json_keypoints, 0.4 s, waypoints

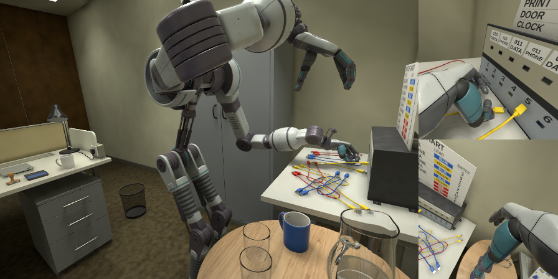R 598 -37 1234, 2 0 -100, 100 0 2, 119, tips 21 -14 152, 30 130 154, 6 130 154. L 708 446 815, 65 -22 -73, -32 -95 0, 6, tips 24 -39 133, 26 -78 136, 9 -54 92. Base. Camera 718 -814 1251, -59 77 -24, 80 59 -7
{"right": {"points": [596.6, -37.4, 1353.8, 528.9, -36.9, 1232.8, 667.9, -36.8, 1234.9], "thumb": [21.3, -13.6, 151.9], "index": [29.9, 129.7, 153.6], "middle": [5.8, 130.4, 154.5]}, "left": {"points": [630.8, 472.0, 903.2, 704.1, 433.6, 815.3, 712.6, 458.6, 815.5], "thumb": [23.5, -39.2, 133.4], "index": [26.4, -77.7, 135.7], "middle": [8.8, -54.3, 92.2]}, "base": [0.0, 0.0, 0.000]}

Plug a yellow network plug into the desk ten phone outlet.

{"right": {"points": [596.8, -37.6, 1354.2, 529.1, -37.2, 1233.1, 668.1, -37.1, 1235.2], "thumb": [21.2, -13.5, 151.9], "index": [30.0, 129.5, 153.6], "middle": [5.7, 130.2, 154.5]}, "left": {"points": [634.0, 454.7, 885.8, 707.5, 415.5, 798.4, 716.3, 441.0, 798.5], "thumb": [24.1, -38.6, 133.0], "index": [26.4, -77.7, 135.6], "middle": [8.8, -54.7, 91.9]}, "base": [0.2, 0.0, 0.000]}
